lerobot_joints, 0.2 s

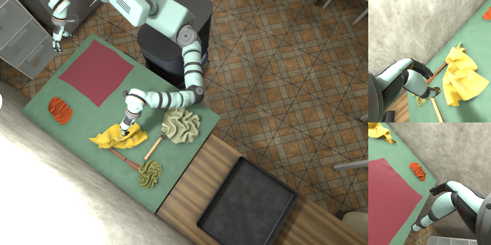R joints 121 95 -58 121 -125 106 -156, 549 -252 179, 0 0 -100, 100 0 0, 81, tips 13 -10 103, 18 89 104, 3 90 105. L joints 104 68 -38 86 106 -115 74, 698 265 166, -1 0 -100, -100 0 1, 32, tips 13 -19 104, 18 -62 105, 4 -65 105. Torso joints 36. Base. Camera 755 624 1245, -19 -15 -97, -58 82 -1
{"right_j1.pos": 121.0, "right_j2.pos": 94.6, "right_j3.pos": -57.9, "right_j4.pos": 121.3, "right_j5.pos": -124.6, "right_j6.pos": 106.0, "right_j7.pos": -156.4, "right_grip.pos": 100, "right_thumb_x.pos": 12.6, "right_thumb_y.pos": -10.3, "right_thumb_z.pos": 103.3, "right_index_x.pos": 17.8, "right_index_y.pos": 89.0, "right_index_z.pos": 104.3, "right_middle_x.pos": 3.4, "right_middle_y.pos": 89.6, "right_middle_z.pos": 105.3, "left_j1.pos": 104.5, "left_j2.pos": 67.9, "left_j3.pos": -37.6, "left_j4.pos": 85.9, "left_j5.pos": 105.6, "left_j6.pos": -114.9, "left_j7.pos": 73.8, "left_grip.pos": 40, "left_thumb_x.pos": 13.3, "left_thumb_y.pos": -18.6, "left_thumb_z.pos": 104.0, "left_index_x.pos": 17.7, "left_index_y.pos": -61.9, "left_index_z.pos": 104.9, "left_middle_x.pos": 3.5, "left_middle_y.pos": -64.9, "left_middle_z.pos": 104.8, "t1.pos": 35.8, "forward.pos": 0.0, "left.pos": 0.0, "turn_left.pos": 0.0}

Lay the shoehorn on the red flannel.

{"right_j1.pos": 119.8, "right_j2.pos": 97.0, "right_j3.pos": -57.6, "right_j4.pos": 120.3, "right_j5.pos": -123.2, "right_j6.pos": 104.1, "right_j7.pos": -158.6, "right_grip.pos": 100, "right_thumb_x.pos": 12.6, "right_thumb_y.pos": -10.3, "right_thumb_z.pos": 103.3, "right_index_x.pos": 17.8, "right_index_y.pos": 89.0, "right_index_z.pos": 104.3, "right_middle_x.pos": 3.4, "right_middle_y.pos": 89.6, "right_middle_z.pos": 105.3, "left_j1.pos": 104.4, "left_j2.pos": 61.7, "left_j3.pos": -36.9, "left_j4.pos": 75.9, "left_j5.pos": 97.4, "left_j6.pos": -110.2, "left_j7.pos": 66.1, "left_grip.pos": 52, "left_thumb_x.pos": 12.9, "left_thumb_y.pos": -12.2, "left_thumb_z.pos": 104.7, "left_index_x.pos": 17.7, "left_index_y.pos": -66.6, "left_index_z.pos": 105.1, "left_middle_x.pos": 3.5, "left_middle_y.pos": -67.1, "left_middle_z.pos": 105.3, "t1.pos": 35.6, "forward.pos": 0.0, "left.pos": 0.1, "turn_left.pos": 0.0}
